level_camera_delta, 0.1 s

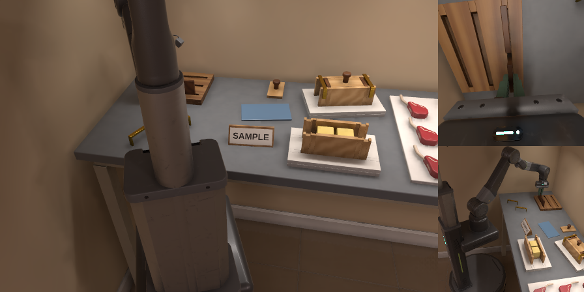R -237 622 1181, 0 100 0, -22 0 -97, 9. Base. Camera 704, -3 63 78, 100 4 0

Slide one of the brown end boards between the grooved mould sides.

R500486500500500500491 B500500500
